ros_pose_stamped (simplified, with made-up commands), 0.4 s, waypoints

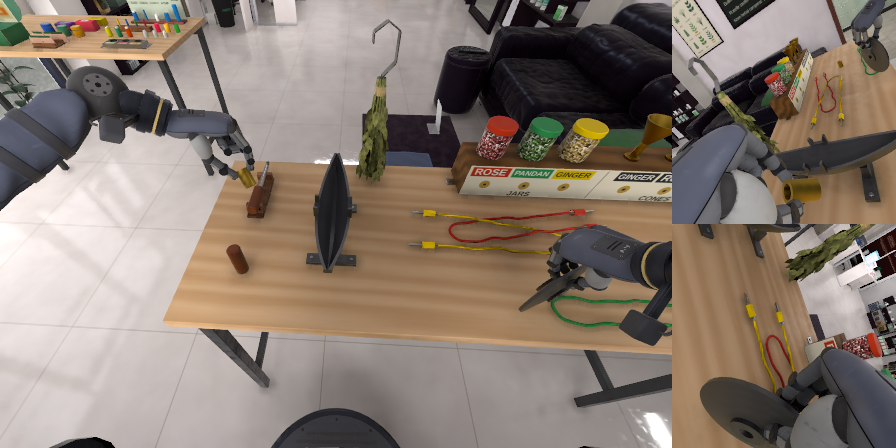R 378 -389 153, 15 -26 -95, 86 51 -1, 7, tips 16 29 123, 21 52 125, 3 50 124, -12 48 121, -27 49 109. L 549 186 241, -4 -34 -94, -38 88 -30, 9, tips 15 -29 124, 16 -62 125, 7 -45 63, -10 -43 56, -22 -42 51. Base. Camera 128 0 588, 64 1 -77, 1 -100 0
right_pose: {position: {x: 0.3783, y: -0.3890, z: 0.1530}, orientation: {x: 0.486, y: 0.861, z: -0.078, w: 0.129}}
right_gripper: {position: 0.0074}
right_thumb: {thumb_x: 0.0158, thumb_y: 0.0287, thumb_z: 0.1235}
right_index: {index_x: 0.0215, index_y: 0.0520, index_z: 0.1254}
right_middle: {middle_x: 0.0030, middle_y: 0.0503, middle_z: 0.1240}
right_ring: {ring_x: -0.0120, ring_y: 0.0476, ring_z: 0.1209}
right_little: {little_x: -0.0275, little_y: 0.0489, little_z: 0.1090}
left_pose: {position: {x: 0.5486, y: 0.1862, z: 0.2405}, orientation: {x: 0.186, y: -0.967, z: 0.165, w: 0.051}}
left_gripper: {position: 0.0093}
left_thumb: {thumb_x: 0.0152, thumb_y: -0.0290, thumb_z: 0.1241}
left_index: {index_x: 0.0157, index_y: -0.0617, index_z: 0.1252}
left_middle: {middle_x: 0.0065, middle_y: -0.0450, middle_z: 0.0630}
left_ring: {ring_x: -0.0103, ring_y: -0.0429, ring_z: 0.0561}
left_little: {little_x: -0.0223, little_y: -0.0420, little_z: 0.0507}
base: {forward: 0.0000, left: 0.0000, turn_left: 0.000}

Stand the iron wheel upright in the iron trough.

right_pose: {position: {x: 0.4059, y: -0.3425, z: 0.1823}, orientation: {x: 0.421, y: 0.895, z: -0.055, w: 0.132}}
right_gripper: {position: 0.0000}
right_thumb: {thumb_x: 0.0148, thumb_y: 0.0657, thumb_z: 0.1075}
right_index: {index_x: 0.0182, index_y: 0.0265, index_z: 0.1107}
right_middle: {middle_x: 0.0050, middle_y: 0.0393, middle_z: 0.1180}
right_ring: {ring_x: -0.0112, ring_y: 0.0444, ring_z: 0.1191}
right_little: {little_x: -0.0272, little_y: 0.0490, little_z: 0.1087}
left_pose: {position: {x: 0.5571, y: 0.1717, z: 0.2248}, orientation: {x: 0.302, y: -0.923, z: 0.194, w: 0.136}}
left_gripper: {position: 0.0000}
left_thumb: {thumb_x: 0.0172, thumb_y: -0.0470, thumb_z: 0.1182}
left_index: {index_x: 0.0183, index_y: -0.0440, index_z: 0.1189}
left_middle: {middle_x: 0.0065, middle_y: -0.0450, middle_z: 0.0629}
left_ring: {ring_x: -0.0106, ring_y: -0.0423, ring_z: 0.0559}
left_little: {little_x: -0.0219, little_y: -0.0421, little_z: 0.0507}
